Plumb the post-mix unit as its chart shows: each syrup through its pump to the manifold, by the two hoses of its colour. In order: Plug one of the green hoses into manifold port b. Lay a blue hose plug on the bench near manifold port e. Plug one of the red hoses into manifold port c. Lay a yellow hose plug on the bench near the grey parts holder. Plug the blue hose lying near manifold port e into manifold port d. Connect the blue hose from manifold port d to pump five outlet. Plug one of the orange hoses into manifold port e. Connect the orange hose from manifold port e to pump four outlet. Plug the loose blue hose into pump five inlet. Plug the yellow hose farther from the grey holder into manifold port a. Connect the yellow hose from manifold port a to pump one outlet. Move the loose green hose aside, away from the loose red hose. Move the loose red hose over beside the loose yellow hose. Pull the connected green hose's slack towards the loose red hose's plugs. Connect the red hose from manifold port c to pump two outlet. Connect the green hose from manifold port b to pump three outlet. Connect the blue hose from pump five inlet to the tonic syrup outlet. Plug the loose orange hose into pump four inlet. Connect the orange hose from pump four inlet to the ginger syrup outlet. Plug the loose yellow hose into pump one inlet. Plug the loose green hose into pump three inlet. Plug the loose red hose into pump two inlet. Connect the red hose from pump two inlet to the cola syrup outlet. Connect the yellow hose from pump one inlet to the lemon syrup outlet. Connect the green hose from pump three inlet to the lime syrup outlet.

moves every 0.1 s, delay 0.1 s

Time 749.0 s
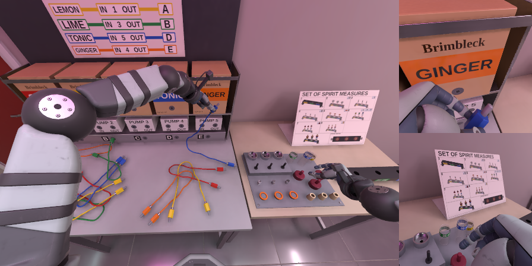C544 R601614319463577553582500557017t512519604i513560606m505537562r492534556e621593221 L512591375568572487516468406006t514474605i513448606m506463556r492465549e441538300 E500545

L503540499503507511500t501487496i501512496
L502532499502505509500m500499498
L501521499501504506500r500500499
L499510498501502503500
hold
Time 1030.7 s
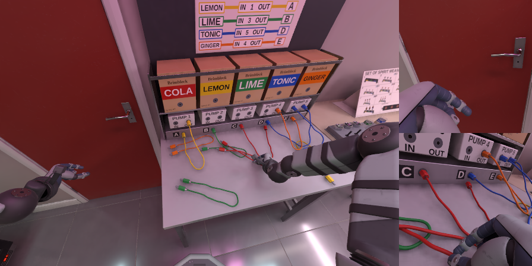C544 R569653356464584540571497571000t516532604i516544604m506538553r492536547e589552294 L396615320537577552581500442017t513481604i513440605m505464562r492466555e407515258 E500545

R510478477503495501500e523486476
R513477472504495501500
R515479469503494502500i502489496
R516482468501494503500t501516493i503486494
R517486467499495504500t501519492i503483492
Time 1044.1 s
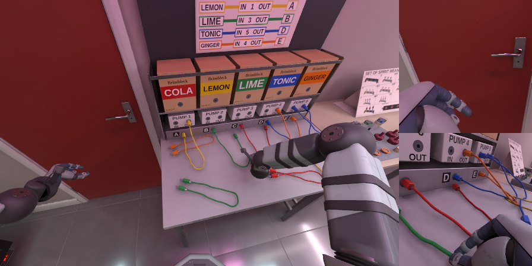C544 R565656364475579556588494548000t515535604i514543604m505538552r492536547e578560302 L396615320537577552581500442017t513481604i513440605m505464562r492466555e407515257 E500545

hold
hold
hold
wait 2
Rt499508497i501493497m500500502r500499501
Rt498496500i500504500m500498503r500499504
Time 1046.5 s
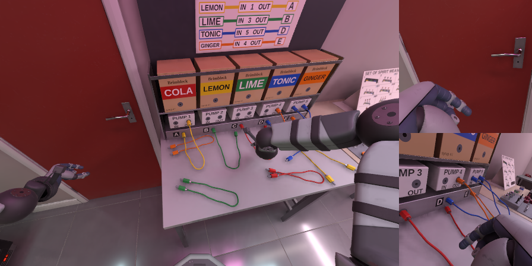C544 R565627364480584551588493547016t513519604i513560605m505536562r492534555e578538293 L396614320537576553581500442017t513481604i513440605m505464562r492466555e407515258 E500545

R501494499499500500500
hold
hold
R500499499
B503494507
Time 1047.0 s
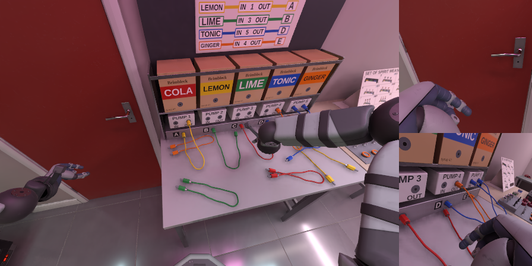C544 R565622363480585549588493547016t513519604i513560605m505536562r492534555e579535291 L396614320537577552581500442017t513481604i513440605m505464562r492466555e407515258 E500545

B509481520
B517467535
B522458545
B524455548
B523457545
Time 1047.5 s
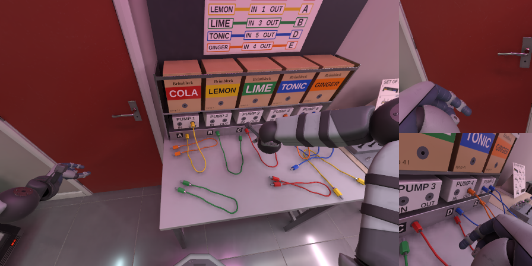C544 R566621364480585549588493547016t513519604i513560605m505536562r492534555e581536292 L397615320538576553581500442017t513481604i513440605m505464562r492466555e409515259 E500545

B518466537
B510479523
hold
R495496495501500499500
hold
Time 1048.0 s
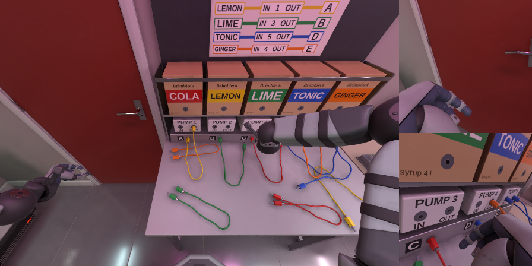C545 R563622363480585548588494547016t513519604i513560605m505536562r492534555e577535290 L395614319537577552581500442017t513481604i513440605m505464562r492466555e404515256 E500545

R501500500
hold
hold
hold
hold
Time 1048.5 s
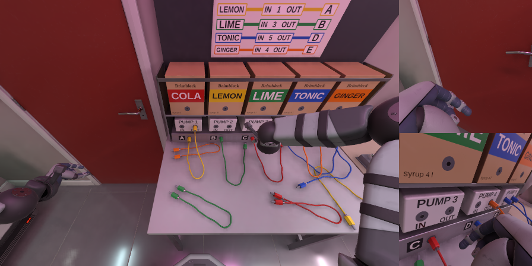C544 R565622364480585549588493547016t513519604i513560605m505536562r492534555e578535291 L396614320537577552581500442017t513481604i513440605m505464562r492466555e407515258 E500545

hold
hold
R510503502501505502500
R521507504501510504500
R527508505501514506500
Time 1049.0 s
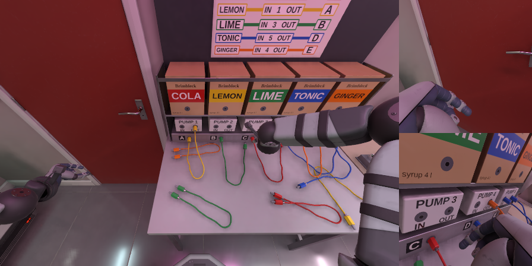C544 R566622364481584550589493545016t513519604i513560605m505536562r492534555e579536292 L396615320537576553581500442017t513481604i513440605m505464562r492466555e407515258 E500545

R529505505502516507500
R529503505503517507500
R528503505504518507500
R527502505504517507500
R526502505504517506500
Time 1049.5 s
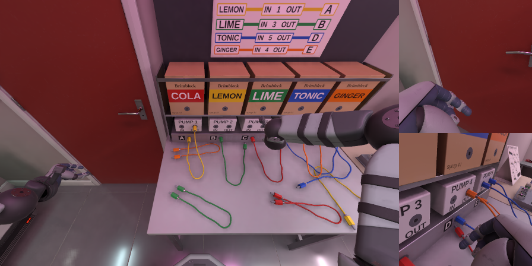C544 R581625368487580559599504517016t513519604i513560605m505536562r492534555e582541293 L396614320537577552581500442017t513481604i513440605m505464562r492466555e407515258 E500545

R526502504505518506500
R525503504505518506500
R525504505505517505500
R523507505506517504500
R522513504506518504500
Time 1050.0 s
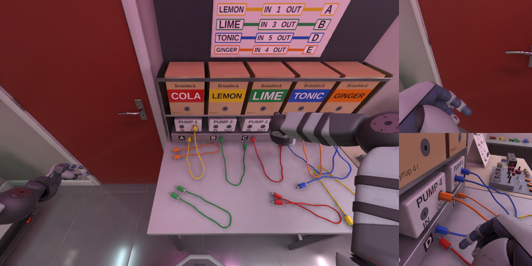C544 R595626371498574568598516485016t513519604i513560605m505536562r492534555e584546295 L396614320537577552581500442017t513481604i513440605m505464562r492466555e407515258 E500545

R519519503506517504500
R514519502505513503500
R509516501503508502500
R504509500501504501500
hold
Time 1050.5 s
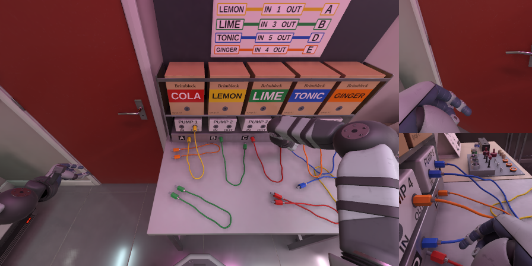C544 R605635373513568573589524462016t513519604i513560605m505536562r492534555e582556299 L396614320537577552581500442017t513481604i513440605m505464562r492466555e407515257 E500545

hold
R500499498
R501501498
R507508498501498500500
R512517498501497500500
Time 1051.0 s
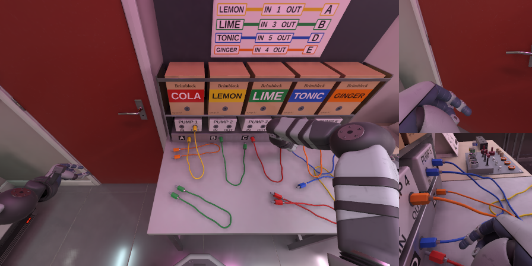C544 R605636373513568572589524461016t513519604i513560605m505536562r492534555e582557300 L396614320537577553581500442017t513481604i513440605m505464562r492466555e407515258 E500545

R510526498500497500500
R506531498
R503529501
R502524505
R503518508
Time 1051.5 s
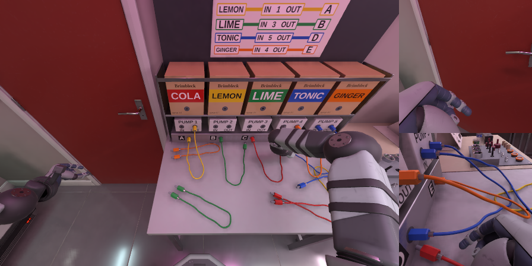C544 R609650373511567573590524465016t513519604i513560605m505536562r492534555e582566301 L396614320537577552581500442017t513481604i513440605m505464562r492466555e406515258 E500545

R505514509
R506509510
R506505512
R506503512
R506502511
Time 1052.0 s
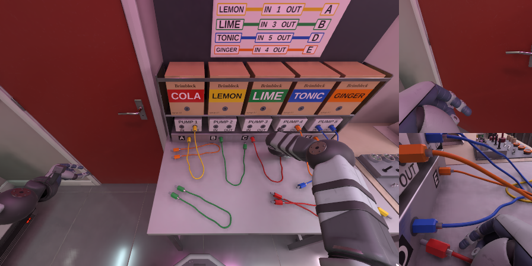C544 R611657378510567573590524465016t513519604i513560605m505536562r492534555e578575304 L396614320537577552581500442017t513481604i513440605m505464562r492466555e407515257 E500545

R504502508
R503502505
hold
R501502501
Ri499503501
